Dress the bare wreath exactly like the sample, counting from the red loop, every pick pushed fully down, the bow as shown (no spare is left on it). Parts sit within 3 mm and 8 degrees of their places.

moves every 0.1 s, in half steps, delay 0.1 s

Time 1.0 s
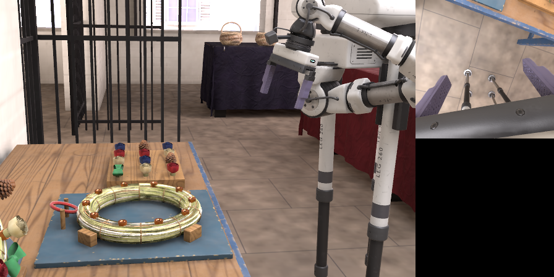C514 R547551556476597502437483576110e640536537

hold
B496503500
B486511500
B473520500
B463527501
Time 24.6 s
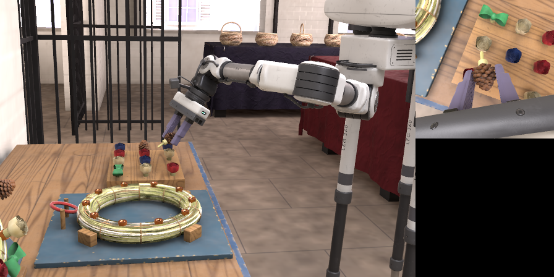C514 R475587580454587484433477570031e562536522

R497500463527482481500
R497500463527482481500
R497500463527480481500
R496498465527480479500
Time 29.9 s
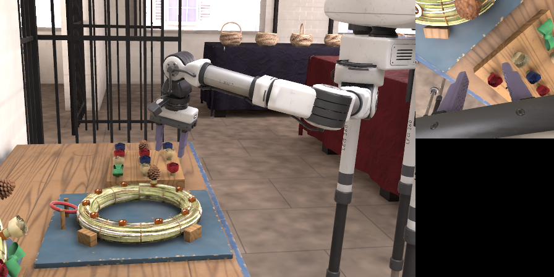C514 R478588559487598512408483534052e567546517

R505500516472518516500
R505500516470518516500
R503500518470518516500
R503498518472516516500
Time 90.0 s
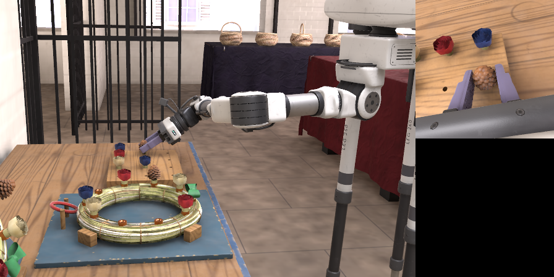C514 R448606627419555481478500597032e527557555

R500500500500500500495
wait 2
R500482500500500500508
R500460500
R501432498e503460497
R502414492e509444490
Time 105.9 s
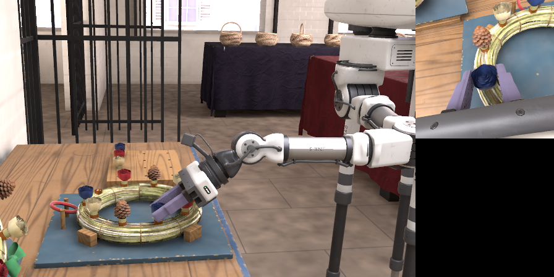C514 R476598482420557482478500597035e612564508

R500506500
R500500500500500500500
Re498494499
R502490501
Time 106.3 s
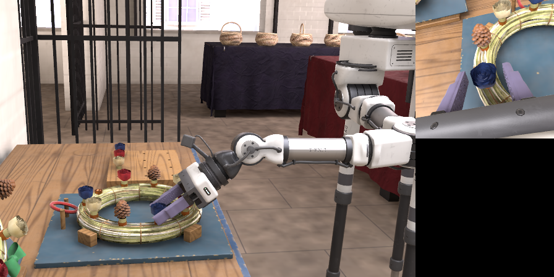C514 R476599482420557482478500597053e612564508

R504470501
R505450512
R501430532
R492434558
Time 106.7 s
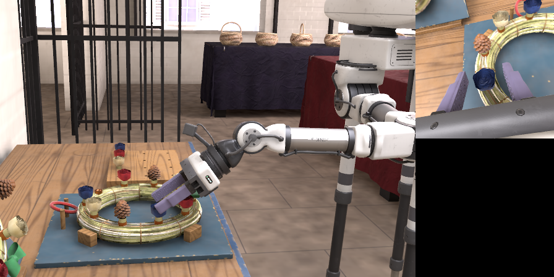C514 R477589485420557482478500597053e613558508

R480458586
R470482604
R466494609e463492499
R468498610499500502500e458498500
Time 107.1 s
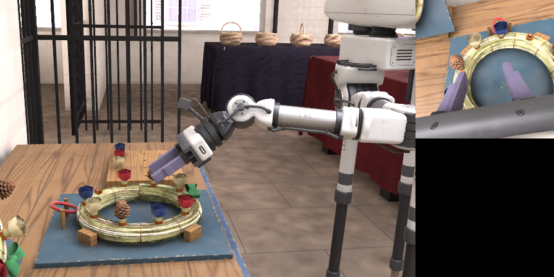C514 R472583503420557482477500597053e610555508

R468500610e449504501
R466500609
R466500609
R467500607
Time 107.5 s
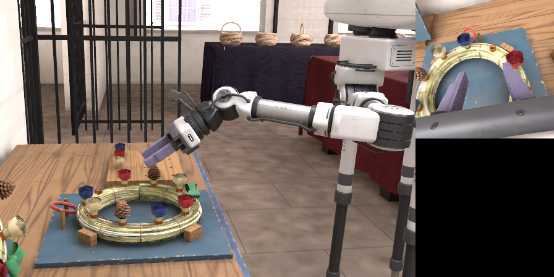C514 R465583526420557481477500597053e599555508

R467500607e425502512
R466502609501500503500e421500518
R466502609e415500524
R468502610e413502530
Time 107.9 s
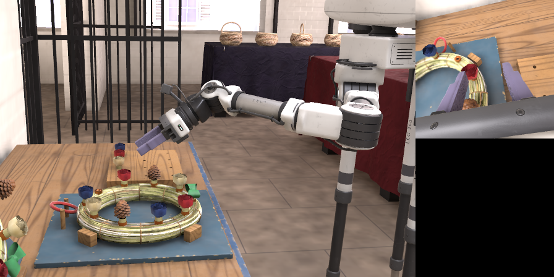C514 R457584552419556481477500597053e578556512

R466498609e412498535
R467502607e412498542
R465508606e412500548
R461520599e414508553
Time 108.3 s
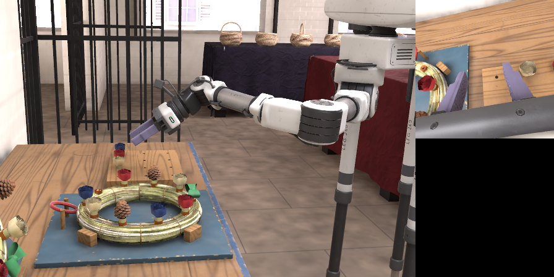C514 R449584575419556481477500597053e559556521

R456538589499500502500
R461546565
R471544533
R484532510
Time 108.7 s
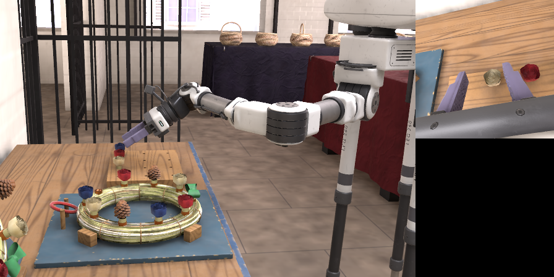C514 R441593589419555481477500597053e546561531

hold
hold
R500500500
hold
R496506499
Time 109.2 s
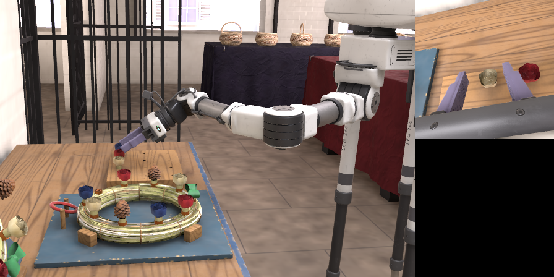C514 R440594590419555481477500597053e546562531

R492518498
R488532498
R482546497e493516508
R480548496
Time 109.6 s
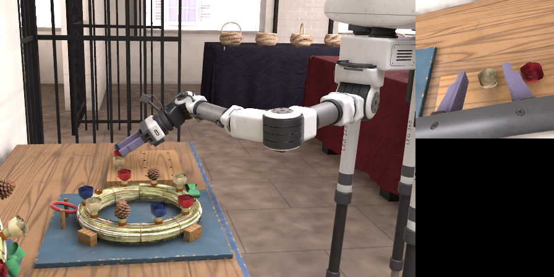C514 R438599589419555481477500597053e545565532

R485538495
R490524497
hold
hold
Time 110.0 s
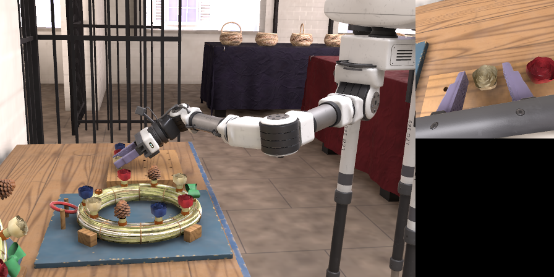C514 R435607588419555481477500597053e544568533

R500498500500500500478
hold
R500500500
hold
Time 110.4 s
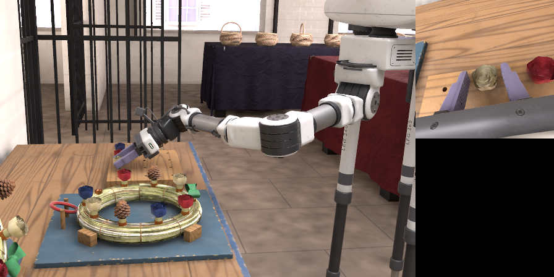C514 R435606588419555481477500597036e544568533

hold
hold
R500500500500500500495
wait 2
R500482500500500500508
R500462500
R501434498
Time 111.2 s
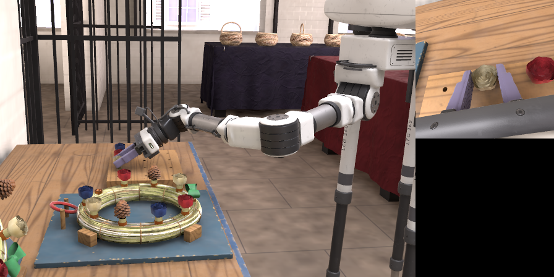C514 R435604588419555481477500597035e544566533

R500414494
R501406475e510444486
R500410454
R498426430
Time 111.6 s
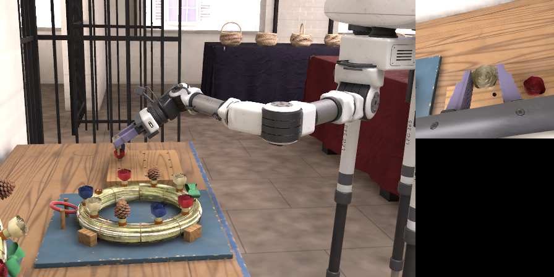C514 R436586585419555481477500597036e546555530

R498448411
R499468401
R499482395
R498490393e550494467
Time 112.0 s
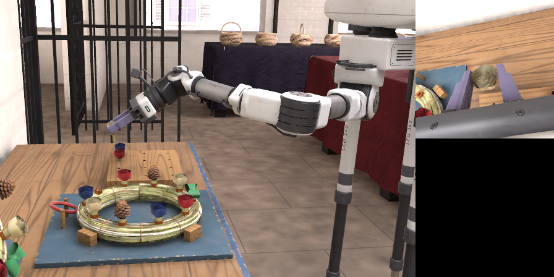C514 R435576566419555481477500597036e557553523

R500498393
R500500393
R499502395
R498506397
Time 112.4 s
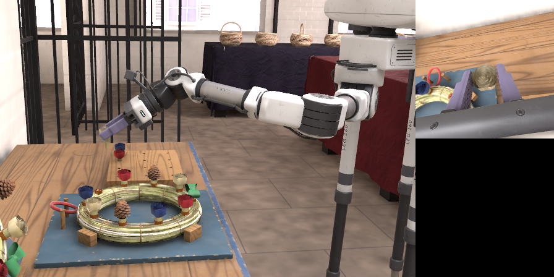C514 R435575543419555481477500597036e566553517

R499510403
R500514427
R500514452
R501508477
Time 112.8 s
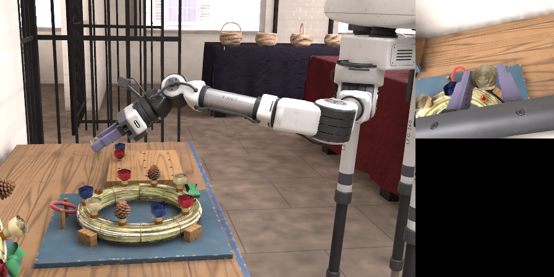C514 R435577526419555481477500597036e570555515

hold
R500500500
hold
R500502500500500500504
R503514499
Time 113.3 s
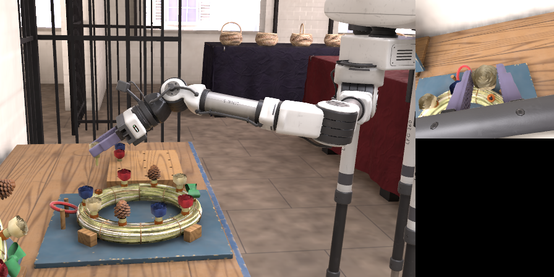C514 R435578523419555481477500597036e571556515

R503530497
R504548495e509522497
R504560493e509524497
R504554495e504528499
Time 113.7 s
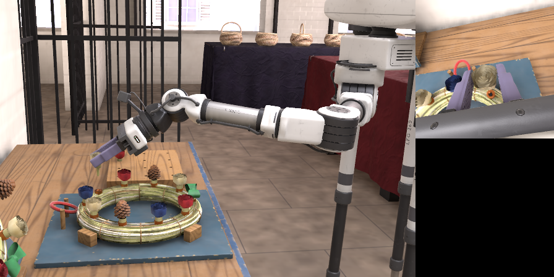C514 R436588522419555481477500597035e572560514

R501542498
R500532500
R500532500
R501528498
